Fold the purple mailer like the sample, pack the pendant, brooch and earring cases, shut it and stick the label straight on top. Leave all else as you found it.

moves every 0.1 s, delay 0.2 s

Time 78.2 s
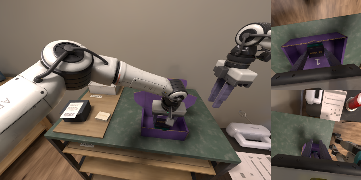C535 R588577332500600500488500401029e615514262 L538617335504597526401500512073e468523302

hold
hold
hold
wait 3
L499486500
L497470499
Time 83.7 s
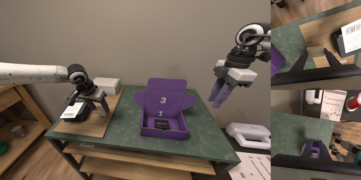C535 R588577332500600500488500401029e615514262 L455601350507596526403500525072e393520287

L555488487499497501500
L559498487500496500500e543487521
L559503487500496499500e547489519
L560502487500497499500
L561502489500497499500
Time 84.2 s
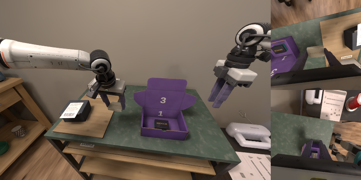C535 R588577332500600500488500401029e615514262 L484594343504597525402499518072e414512297

L561503490500496499500
L561502491501497499500
L560503491501498500500
L560504492
L557509492e554509496
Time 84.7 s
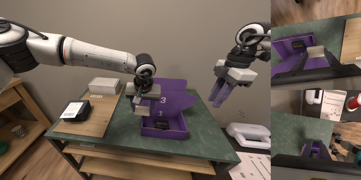C535 R588577332500600500488500401029e615514262 L518595338503597526401499512072e445512303

L543520494
L527532497
L512533500
L503527501
L500518500500500499500
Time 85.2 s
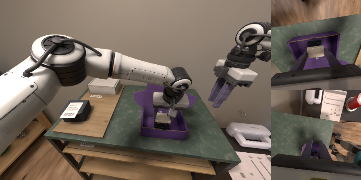C535 R588577332500600500488500401029e615514262 L538608335502597526401499512072e466521302

L499512500500500500517
hold
hold
hold
hold
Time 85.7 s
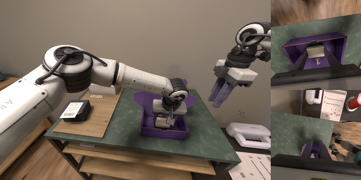C535 R588577332500600500488500401029e615514262 L538613335503597526401500512089e466524303

hold
hold
L500501500
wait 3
L499490499
L498480499
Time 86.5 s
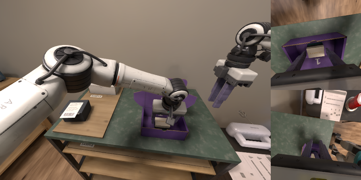C535 R588577332500600500488500401029e615514262 L538613335503597526401500512089e466524303

L497470499
L494465498
L486465498
R499499502 L477469499500501500460
R492493509 L471475500499507502460
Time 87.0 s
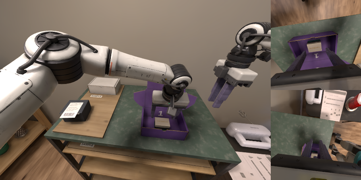C535 R588577332500600500488500401029e615514262 L534598334503596526401500512089e461515302

R485487518499500500500 L466481501497515504460
R478488528 L464484501495524506460
R474492532499500500500 L463485502495531508475
R478497527 L465483503495535508500
R485501519 L466482506494536508500
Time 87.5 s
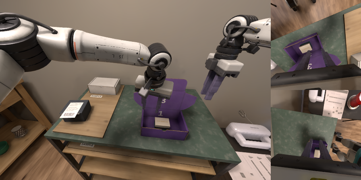C535 R579572343500600498488498401029e602513273 L516586334503598520411494546049e442511302

R492502511 L472480513494535507500
R498501504500500500500 L477478520494536506500
L484478526494536505500
L492480530494536504500
L501488531495533503500
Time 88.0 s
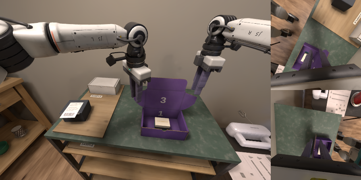C535 R575572349500600498488498401029e594515278 L501574345501600506467495594030e435513303

L509496529496529502500
L511501522497523501500
L510502515498517500500
L505502508500509500500
L502501503
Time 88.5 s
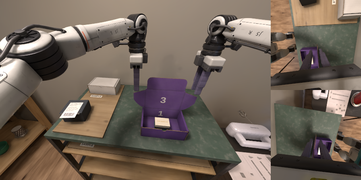C535 R575572349500600498488498401029e594514278 L505572356500600498509502600030e454518304

hold
hold
hold
hold
R498513501500500495500 L501512500501500505500
R497524501500500491500 L502524500502500509500
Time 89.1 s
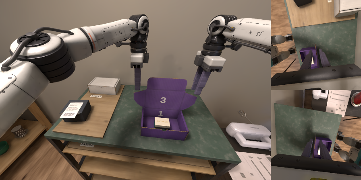C535 R575572349500600498488498401029e594514278 L505572357500600498512502599030e455518304

R498527501500500493500e496503504 L502527500501500507500
R499523500 L500522500
R499513499 L499513500
hold
hold
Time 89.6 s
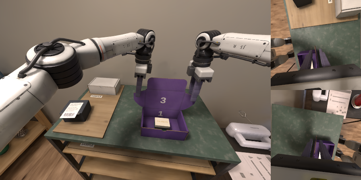C535 R574584349509600498488499401029e593517279 L506584357491600500511501599030e459523304

R500499500500500500470 L500500500500500500470
L500500500
hold
hold
hold
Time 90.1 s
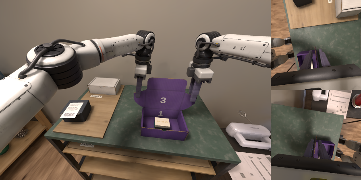C535 R574584349509600498488499401002e593517279 L506584357491600500511501599002e459523304

hold
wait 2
R500500497500508500500 L500500497501493500500
R499500494501516500500 L500500493501484500500
R498500491502523500500 L501500491502477499500
R496500490502527500500 L501500489502473499500
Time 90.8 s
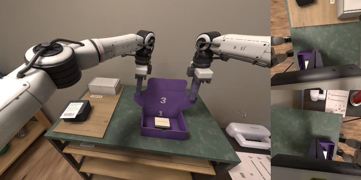C535 R574584347509600498476500403002e594516279 L506584356491600500500500600002e457522305

R495501489502529500500 L502500488502471499500e491492499
R494501490502530501500 L504501489502470498500
R493501489503530501500 L505501489503470498500
R492501490504530501500e507491492 L506501489503470497500
R491502490504530502500e506490492 L506502489504470497500
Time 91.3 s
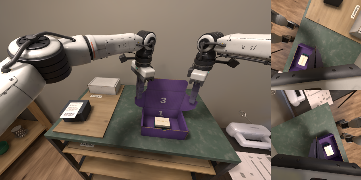C535 R571584342507600499429504429002e599513275 L507584349493600501448496586002e452518304

R490502491504530503500 L507502489504470497500
R490502492505529503500 L507502490505471496500
R490503493507527503500 L508503490506472495500
R490504492508526504500 L508504491507474494500
R491505493509525504500 L507504491508475494500
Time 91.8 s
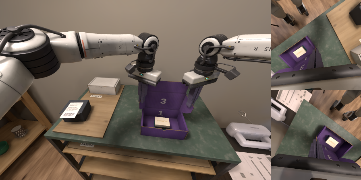C535 R566585337504600507403505477002e603509269 L511585343498600507411495545002e446515304

R492507492512522504500 L506506491511478493500
R493509491515518504500 L505508490514482493500
R496512488518511502500 L502511488518488494500
R498515487520505500500e520504482 L500513488520494496500
R499518487522502498500e523519488 L498516488522498497500
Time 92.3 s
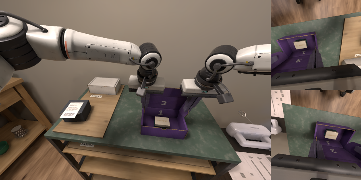C535 R562589332504595532401500513002e611504260 L514589338504594533401501510002e440508301

R499520489523501498500e522530495 L498518490524499497500
R500519491523501498500e517535501 L498519491523499497500
R500517493520501498500e511533506 L499516494521499497500
R499510497512500500500e503520505 L499510497513499498500
Re502506500
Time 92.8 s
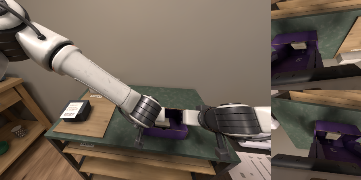C535 R561599327508572569401498514002e620519258 L513599333509572569401502510002e449505299

R500501500
hold
L501499501501499499514
hold
hold
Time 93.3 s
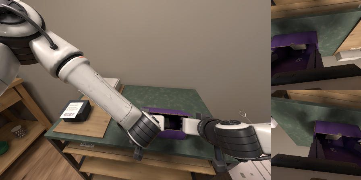C535 R561599327508569572401497514002e620520259 L513599332509570571401503510002e450506299

hold
hold
hold
L500499498499500501500
L498489488492500501500
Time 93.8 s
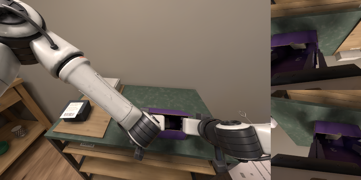C535 R561599327508569571401497514002e621521258 L514599332509569572400503509016e451506299

L495479479486500501500
L485483485489501501500e471483491
L474492497493501500540e464488492
L462495506488502496540e438494489
L457491511480504493540
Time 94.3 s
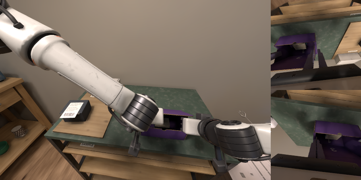C535 R561599327508569572401497514002e621521258 L507592327508580559401503510016e438499296

L472482522476505491540
L494474534476506490540
R501501501 L518478534476506490540
L536489525476506490540
L547503511480506491540
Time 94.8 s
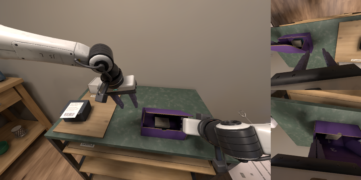C535 R561599327508570571401497514002e621521259 L498583340528594520404525512078e413508294

L551514501486504493531
L548519497492502496500
L542521497
L528521498
L514520499
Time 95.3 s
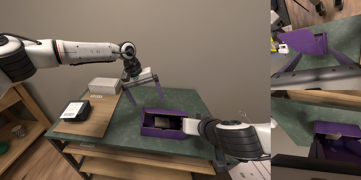C535 R561599327508570571401497514002e621520258 L523589341538592495408538511128e435520305

L505513500
hold
hold
hold
L499508500
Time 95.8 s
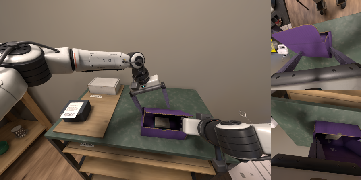C535 R561599327508570571401497514002e621521258 L527595341538592495408538511128e438523306

L499516500
L500522500500500499500
R500501500500500500514 L500522500
L499522499
L498522499499501500500
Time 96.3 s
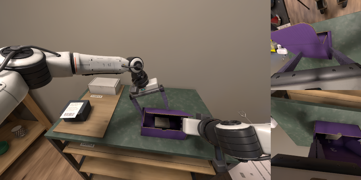C534 R561600327508569572401497514002e621521260 L527599342539592497409539511126e437525307

R500500502
R500498501498500501500
R499489491492501501500
R499480481487500501500
R502486485490500501500
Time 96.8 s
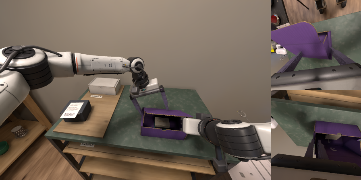C534 R561598325508573568401497515016e621518258 L527599342538593497408538511126e438525307

R507497495495500502500
R512502500497500507500
R515502499496500515500
R517502498493500524500e533534445
R516501498490500531528
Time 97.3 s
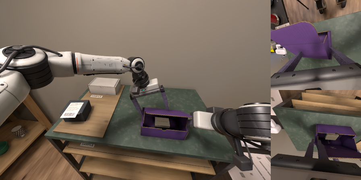C534 R566594319494581558403482515016e629519244 L527599342538593497408538511126e438525307

R512495498489500534500
R507489498489500534500
R501487498488500533500
R496486499487499533500
R494485499486498534500
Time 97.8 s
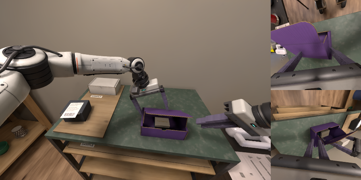C534 R571590317448574543427436524041e638535222 L527600342537593497408538511126e438525307

R493485499485498534500
R491485499485497533500
R490486500485496532500
R487489501484496532500
R485492503484496531500e493513531
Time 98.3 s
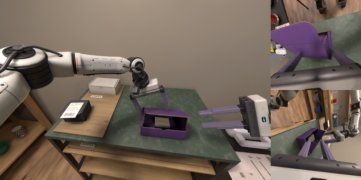C534 R567582316410538523475413543044e638539228 L527600342537593497408538511126e438525307

R484497504487495527500e491513530
R483499504490496521500
R483500504494498511500
R483500504498499503500
R484501504
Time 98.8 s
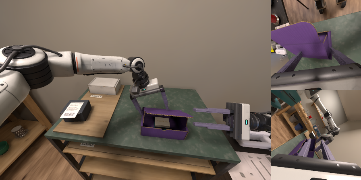C534 R558579317401500512508421561044e634546242 L527599342537593497408537511126e438525307

R486502504499500500500
R490502503
R493501503
hold
R499501503
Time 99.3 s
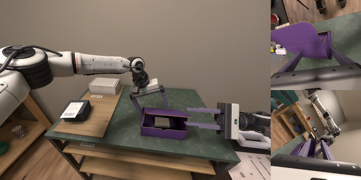C534 R552579317401500512508421561044e633546244 L527599342537593497408537511126e438525307

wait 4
R501502503
R501503504
hold
hold
R500501503500500500460
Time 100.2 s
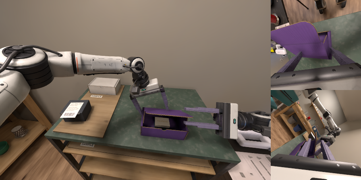C534 R552579318401500512507421561044e633547244 L527599342537593497408537511126e438525307

R500501503500500500460
R500501502500500500460
R500501502499500500464
hold
R500501502500500500500
hold
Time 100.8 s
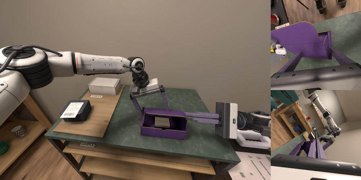C534 R552579318401500512507421561002e633547244 L527599342537593497408537511126e438525307

hold
hold
hold
R500504499509500499500
R500508496520500498500
R500511496528500497500
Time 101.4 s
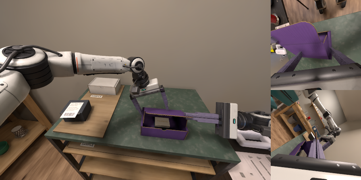C534 R552580317401500512507418557002e633547244 L527599342537593497408537511126e438525307

R500513496534500496500
R500514498537500495500e500508498
R500514500539500495500e499507500 L499520499
R501515503539500495500
R501515505539500495500
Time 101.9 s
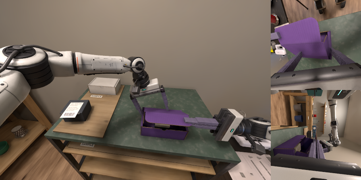C534 R551586315401500512500400497002e633552242 L527599342537593497408537511126e439524307

R501514507538500495500
R501513508537500495500
R501511509535500495500
R501509510531500496528e495507507
R501506507519500498500
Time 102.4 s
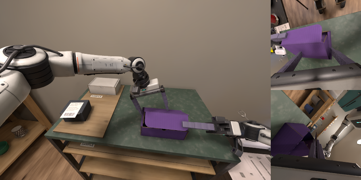C534 R552593318401500512491430429002e631559244 L527599342537593497408537511126e439524307

hold
hold
hold
hold
R500503503497500500500
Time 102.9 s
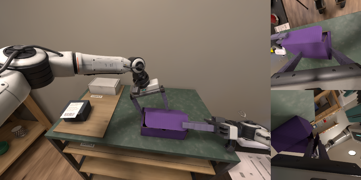C534 R552594319401500512491438422030e630560246 L527600342536593497408537511126e439525308

R499499499484500501500
R499495496470500503500
R501492495466500504500
R506493495469500504500
R522494496478500503500
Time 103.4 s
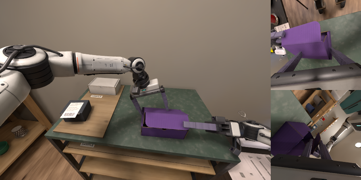C534 R552591317401500512494415448030e631557244 L527600342536593497408537511126e439525307

R534494495486500501500
R521477496490501497500e509480484
R498463497492502494500e510473481
R475473501495502491500
R460493506499503490500
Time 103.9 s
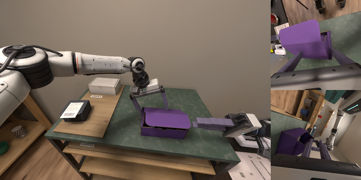C534 R560580313401506513491404474030e636548236 L527600342537593497408537511126e438525307

R456505508505503490500
R461512506511503490500
R475517503522502492500
R490520501530501495500
R499517501529500497500
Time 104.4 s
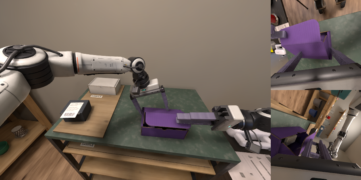C534 R540583315405520523472416454030e636547236 L527600342537593497408537511126e439524307

R500513502523500497500
R500511503520500497500
R500511504520500497500
R501511505520500498500e499507500
R501510506520500498500e498508502
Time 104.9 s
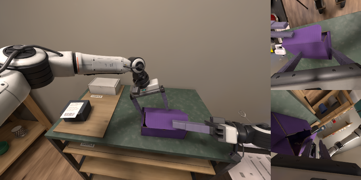C534 R540588315405513530468442425029e636554232 L527600342536593497408537511126e438524307

R501510506520500497500
R501510507521500496500
R501511510527500496500
R502513511531501496500 L499520498
R501513508525501497500 L500522497499501501500
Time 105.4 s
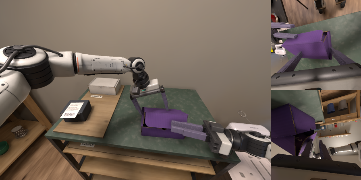C534 R540594317406503533467486407029e634560233 L527600342537593497408537511126e438525307

R501513504515500497500 L501524496499501504500
R501512501509500498500 L501525496499501505500
R500511500505501499500 L501525496499501505500
R500510500503501500500 L501525496499500505500
R500508500503500500500 L501524496499500504500
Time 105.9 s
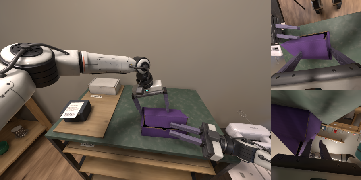C534 R540601316406498534466510406029e632568233 L528601342526596498404526512127e445523307

R501505501
hold
hold
R499494491 L501518498499499504500
R500489481 L501516498499498509500
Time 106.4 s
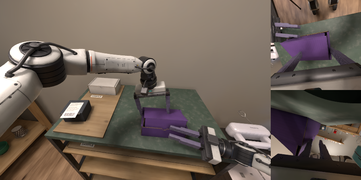C534 R540602316406497534466512407029e632569233 L528602342523597499403522512127e448523307

R506489484 L501515498500498510500
R513492495498500499500 L501514498500498508500
R520491500492500496500 L501514498500499507500
R525489500485500492500 L501514498500499507500
R527489500478501489500 L501513498500499505500
